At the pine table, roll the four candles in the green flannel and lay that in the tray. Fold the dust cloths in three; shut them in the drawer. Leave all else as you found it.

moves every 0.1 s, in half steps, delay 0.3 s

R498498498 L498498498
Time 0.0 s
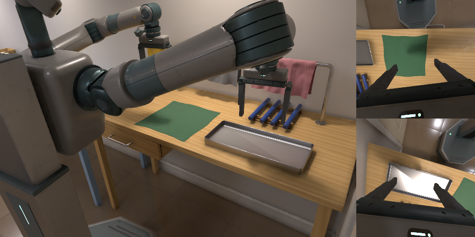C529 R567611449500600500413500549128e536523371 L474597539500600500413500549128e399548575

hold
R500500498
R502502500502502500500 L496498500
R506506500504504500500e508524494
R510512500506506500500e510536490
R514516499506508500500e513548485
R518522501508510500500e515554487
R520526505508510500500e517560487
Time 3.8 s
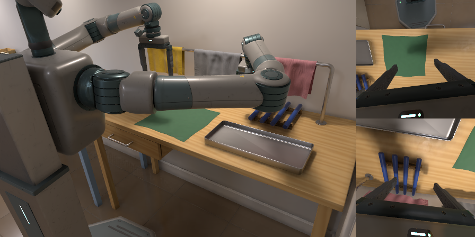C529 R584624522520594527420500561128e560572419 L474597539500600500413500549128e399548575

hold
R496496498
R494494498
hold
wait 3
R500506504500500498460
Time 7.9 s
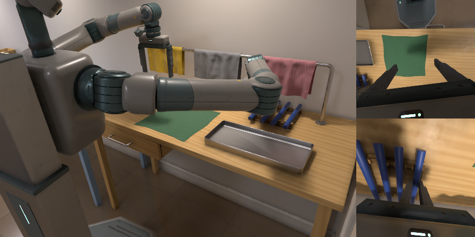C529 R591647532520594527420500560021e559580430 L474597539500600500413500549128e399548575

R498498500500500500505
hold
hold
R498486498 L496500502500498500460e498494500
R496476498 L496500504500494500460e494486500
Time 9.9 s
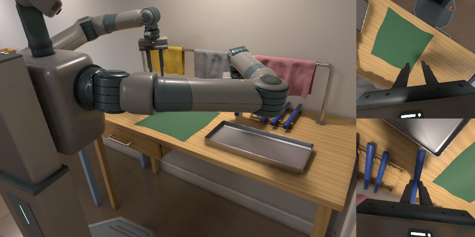C529 R562635527508594534402500521020e559576419 L471602553500600499400500497040e391546578

R400502495500456500500 L491510530500464500500
R400504497500456500500 L491510530500464498500
R398504499498456502500 L491510530500466500500
R400504499498454500500 L491510528500466500500
R400504499500454500500 L491510528500468500500
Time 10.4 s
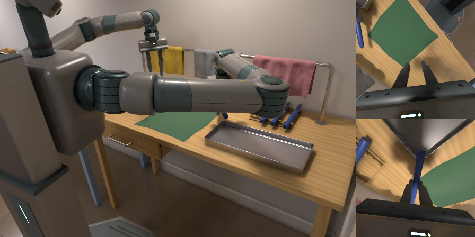C529 R541636525497594534401501489020e559576418 L470605559500600500405500469040e388547580

R402504499500454500500 L491510526500468500500
R400504499500456502500 L491510526500468500500
R402504499500456502500 L491508526500466500500
R400506499500456502500 L493510528500466500500
R402508499500456500500 L493510528500466498500
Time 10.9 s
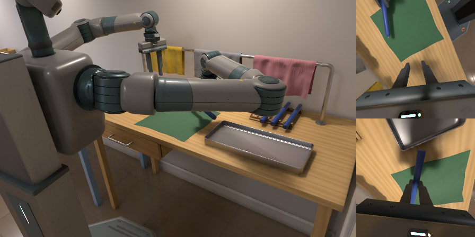C529 R520637525486594531410500457020e559578424 L469607566500600500415500447040e385548581

R404512499500458500500 L493510526502468498500
R418512498500464500500e493512552 L491508522502472500500
R434514497500470500500e492510544 L493504518502478500500
R454520498500478500500 L495502512500484500500
R466528498500486500500 L496500508500490500500
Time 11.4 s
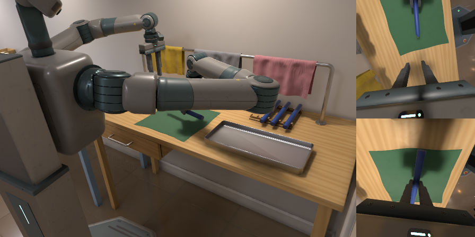C529 R500639525476594525428500431020e558581435 L468609572500600500431500428040e383549582

R480536499500492500500
R490538498
R496534498
R498526498
R498516500
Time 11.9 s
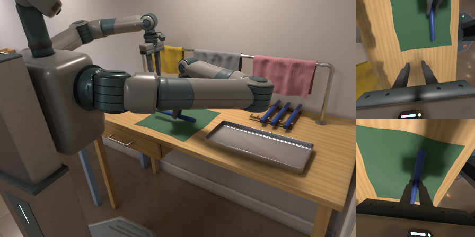C529 R490644524473594520439500420020e557584441 L467611575500600500440500420040e382549582

hold
hold
hold
hold
hold
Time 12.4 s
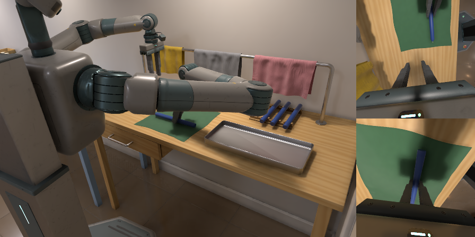C529 R490650524473594520440500420020e556587441 L467611575500600500440500420040e382549582

L496498498
L494496498
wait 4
R498498498
R498500498
hold
hold
hold
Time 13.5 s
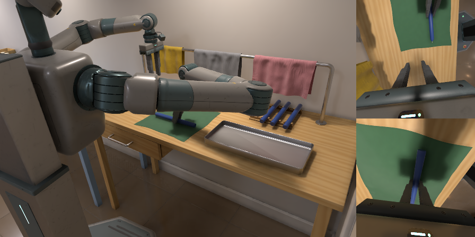C529 R490650524473594520440500420020e556587441 L467610575500600500440500420040e382549582

R498498500500500500510
R498498500500500500508
hold
hold
hold
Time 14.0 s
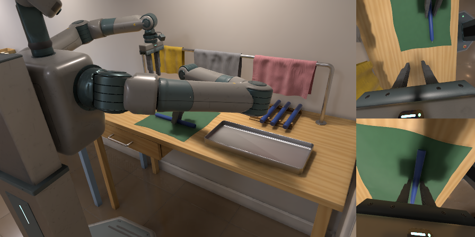C529 R490650524473594520440500420029e556587441 L467610575500600500440500420040e382549582

hold
R496486498
R496474498
R500454498
R506444500500504500500
R526446499500512500500
R548454500500522500500
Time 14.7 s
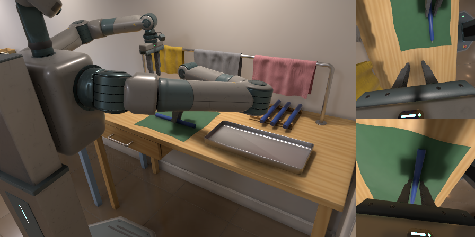C529 R490648524473594520440500420028e556587441 L467610575500600500440500420040e382549582

R574468498500530500500
R592476498500538500500
R602480499500542500500e507480444
R604484497500544500500e505480446
R606486499500544498500e505480448
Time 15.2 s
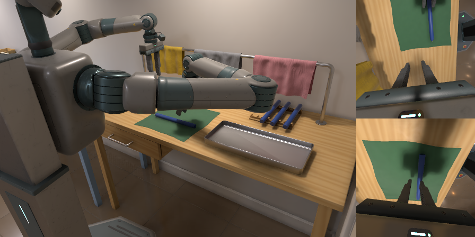C529 R499639524475594524430500428028e558582436 L467610574500600500440500420040e382549582

R606488497500544498500
R606488497500544498500
R604488497500544500500
R604488497500544500500
R606490497500544498500
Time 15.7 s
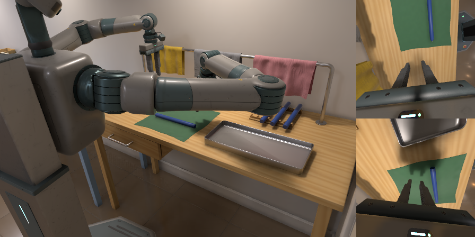C529 R521636524484594530411500453028e559577424 L467610574500600500440500420040e382549582

R606490497500544498500
R606492497500544498500
R606492495500546498500
R604496495500546498500
R604498495500544498500
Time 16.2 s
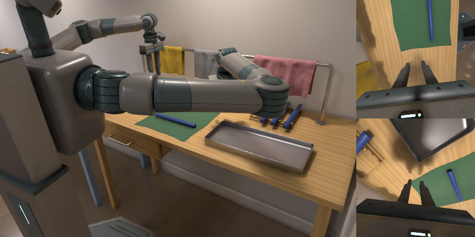C529 R544634524494594533401499483028e559576417 L467610574500600500440500420040e382549582

R602500495500544498500e500496502
R604500495500544498500e500496504
R604500495502544498500e500498508
R602502493500544500500e501502514
R602502493500544498500e501504518
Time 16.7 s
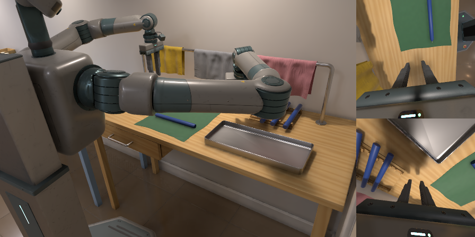C529 R566634523505594533401499516028e559575415 L467610575500600500440500420040e382549582

R602502493500544498500e501504526
R600500493500544498500e501502530
R586500494500538498500
R566498495500530498500
R538498496500518498500
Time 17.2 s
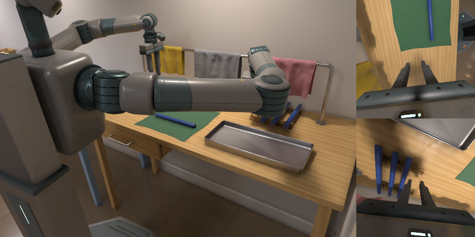C529 R588635522515594530411499546028e559575418 L467610575500600500440500420040e382549583

hold
hold
hold
R498498500
hold
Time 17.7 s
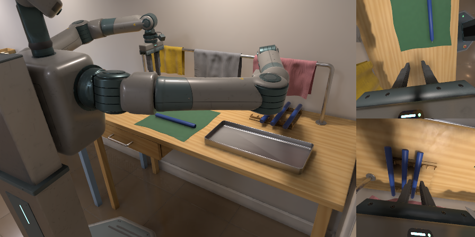C529 R599636521520594527420500560028e560575421 L467610574500600500440500420040e382549582

R498502500500500500508
R498508502
R500518504
R504530508
R506538510
R507542512
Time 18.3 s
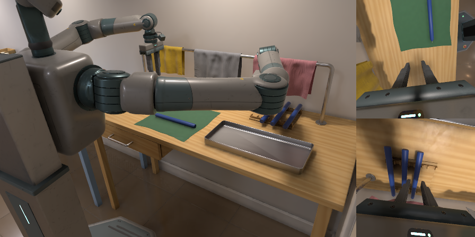C529 R599637521520594527420500560036e560575422 L467610575500600500440500420040e382549582

R504540510
R502532506
R502520504
hold
hold
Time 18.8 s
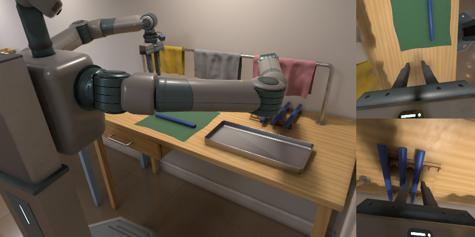C529 R601645524520594527420500560036e559579424 L467610575500600500440500420040e382549582

hold
hold
R496498500500500500496
hold
R498498500500500500496
R498496498
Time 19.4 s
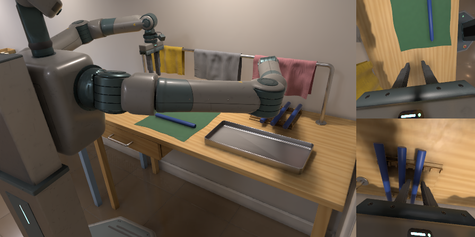C529 R602647524520594527420500560036e559580425 L467610574500600500440500420040e382549583

R498496498500500500496
hold
R498496500500500500496
hold
R498496500500500498496
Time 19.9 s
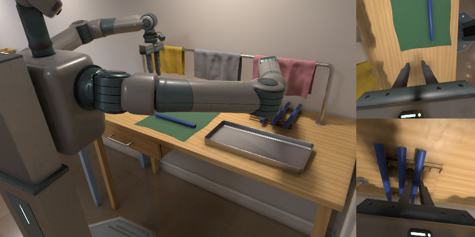C529 R601647524520594527420500560025e559580425 L467610575500600500440500420040e382549582

hold
R496496498502500500496
hold
R498498498500500500505
hold
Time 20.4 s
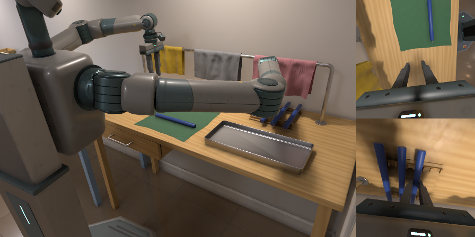C529 R602647524521594527420500560020e559580425 L467610575500600500440500420040e382549582

hold
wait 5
R498486498
R498474498
R496456496
R492444496502498500500
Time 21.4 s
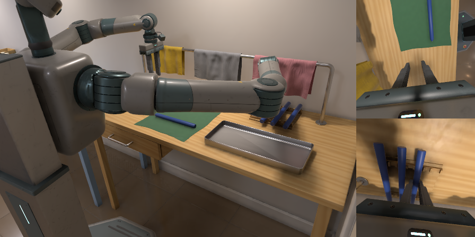C529 R601647524520594527420500560020e559580425 L467610575500600500440500420040e382549582

R476444495500492500500
R458452494500484500500e501480482
R426468494500474500500e501486474
R404478493500464500500e500488468
R386486493500458500500
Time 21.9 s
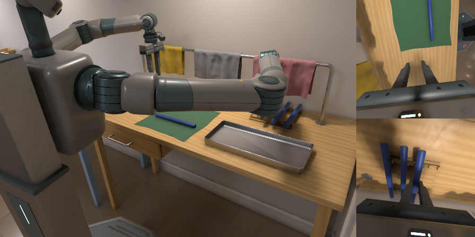C529 R601640523520594528419500559020e559577424 L467610574500600500440500420040e382549582

R381490492500454502500
R379494492500454502500
R382496494500454502500
R382498498500454502500
R384498500500454502500
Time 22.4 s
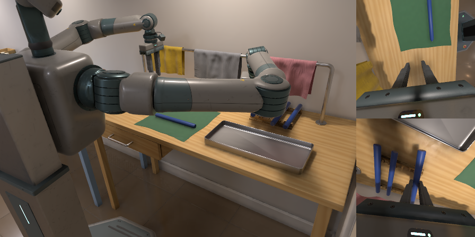C529 R582635522514594532408501538020e559575416 L467610574500600500440500420040e382549582

R386500503500454500500
R388500505500454500500
R392502509500454500500e501504524
R394502511500456502500e501502530
R397504515500456502500
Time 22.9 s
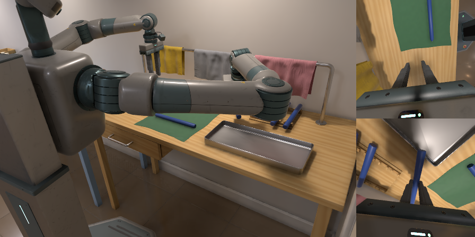C529 R558635521502594534400500506020e559575413 L467610575500600500440500420040e382549582

R397504517500454500500
R399504517500454500500
R399504517500454500500
R399504517500454500500
R399504517500454500500
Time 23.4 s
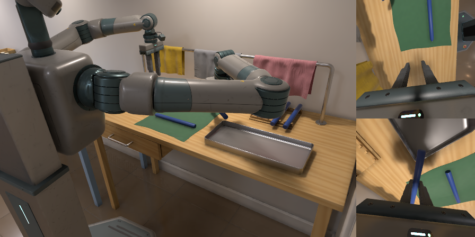C529 R537636524491594533404500473020e559576418 L467610574500600500440500420040e382549582

R399506517500456500500
R399506517500456502500e493512568
R403510517500456502500e491512568
R409510514500458500500
R424512512500466500500
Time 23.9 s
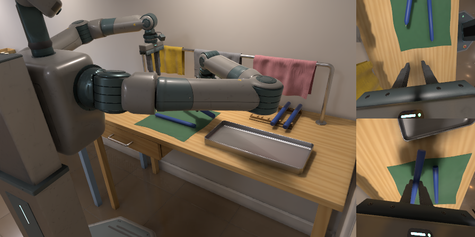C529 R516638528481594528418500443020e559579429 L467610575500600500440500420040e382549582

R440516509500474500500
R460522506500484500500
R474530503500490500500
R486536501
R494538500502498500500
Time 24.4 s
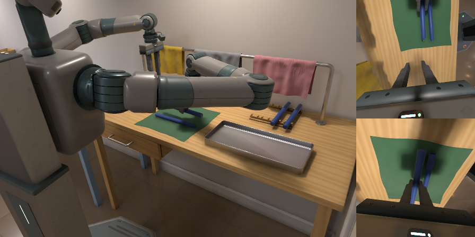C529 R499641531474594522436500423020e557582442 L467610575500600500440500420040e382549582

R496532500
R498524500
R498514498500500500500
R498506498
hold
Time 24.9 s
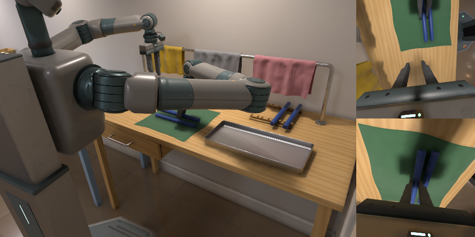C529 R496648531473594521440500420020e556586444 L467610574500600500440500420040e382549582

hold
R498498500500500500510
R498498500500500500508
hold
hold
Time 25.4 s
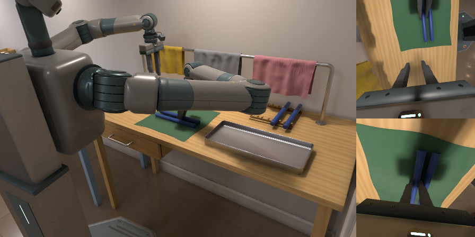C529 R496650531472594521440500420020e556587443 L467610575500600500440500420040e382549582

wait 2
R498486498
R498472498
R500454498
R506442498500504500500
R524446495500512500500
R548454490500520500500
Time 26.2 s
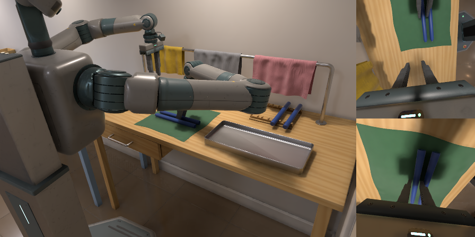C529 R496648531472594521440500420028e556587443 L467610575500600500440500420040e382549582

R573468484500530500500
R591474482500538500500e511474439
R599480479500542500500
R603484479500544498500
R603488479500544498500
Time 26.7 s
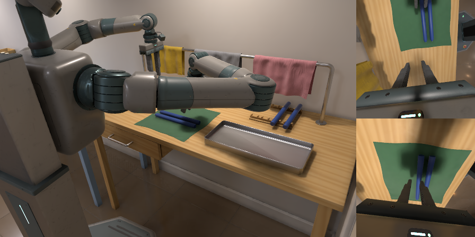C529 R505639530475594524430500428028e558582439 L467610575500600500440500420040e382549582

R605488479500544498500
R605488479500544500500
R605488479500544500500
R605488479500544500500
R605490479500544498500
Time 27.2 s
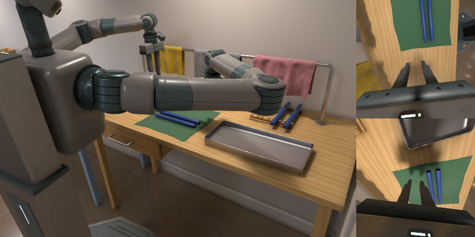C529 R526636526484594530412500453028e559578424 L467610574500600500440500420040e382549582

R605490479500544498500
R607492481500546498500e499488476
R609492483500546500500
R611494483500544500500
R609498483500544500500
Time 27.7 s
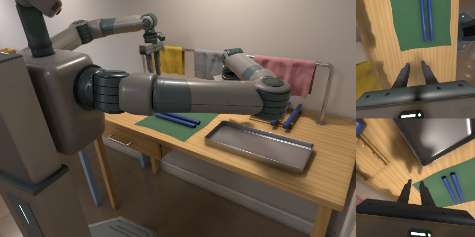C529 R549634522494594534401500483028e559576414 L467610574500600500440500420040e382549582

R611500483500544498500
R611500485500544498500
R613502485500544498500
R613502487500544498500
R613502487500546498500
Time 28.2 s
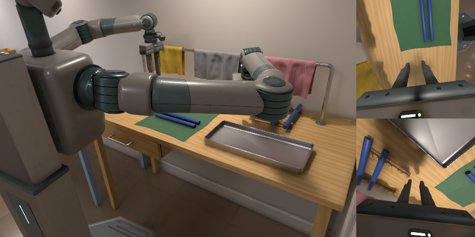C529 R573634518505594534401499516028e559574411 L467610574500600500440500420040e382549583

R613500487500546498500e503496530
R607500487500544498500
R594500488500536498500
R572500489500528498500
R542500492500518498500
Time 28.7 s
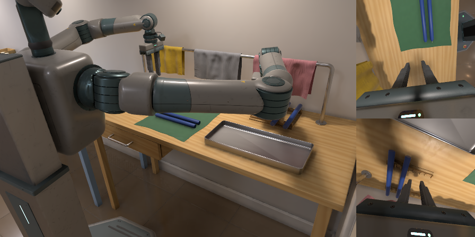C529 R597635516515594530411499546028e559575413 L467610574500600500440500420040e382549583

hold
R504496498
hold
hold
R500504502500500500508
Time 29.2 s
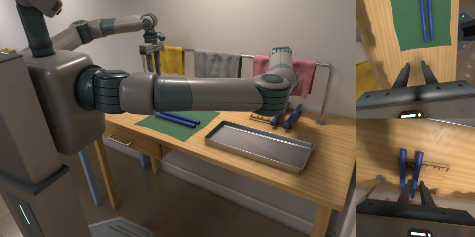C529 R609636514520594527420500560028e559574418 L467610575500600500440500420040e382549583

R500512504
R502526506
R504534508
R506542510
R507540512
R504536508
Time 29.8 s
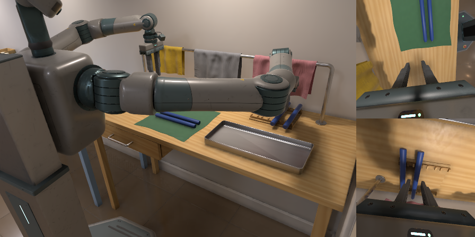C529 R609638515520594527420500560036e559575419 L467610575500600500440500420040e382549583

R502526506
R500514502
hold
hold
hold
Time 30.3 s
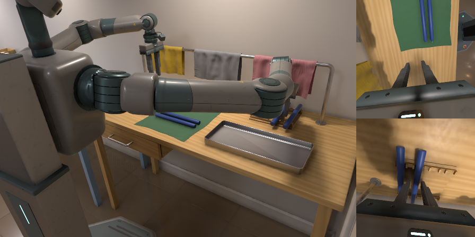C529 R611646517520594527420500560036e559578421 L467610575500600500440500420040e382549583

hold
hold
hold
R496496500
hold
hold
R496496500500500500496
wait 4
R498498500500500498496
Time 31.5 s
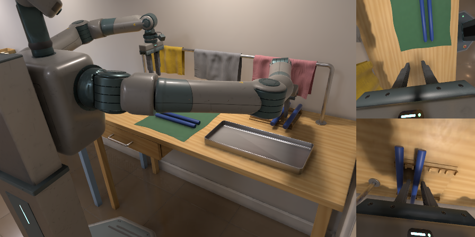C529 R611647517520594527420500560036e559579422 L467610575500600500440500420040e382549583

R498498500500500498496
R498498498500500500496
R498496498500500500496
R498496498500500500496
R498496500500500500496
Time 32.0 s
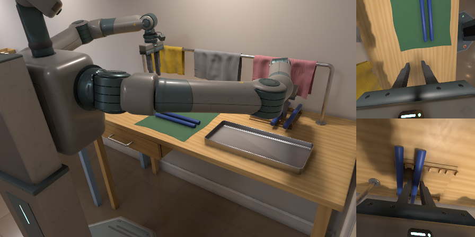C529 R611647517521594527420500560026e559579422 L467610574500600500440500420040e382549583

R498496500500500500496
R498496500500500500496
hold
R496496498500500500496
hold
hold
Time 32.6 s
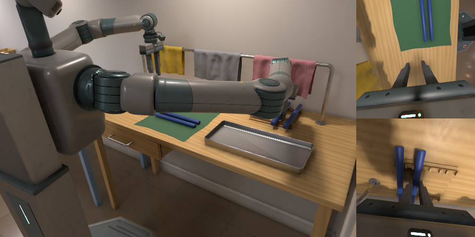C529 R611647517520594527420500560020e559579422 L467610575500600500440500420040e382549583

hold
R498486498
R496474498
R496456496
R490444496
R476444495500494498500
R456452498500486500500
R424468498500474500500
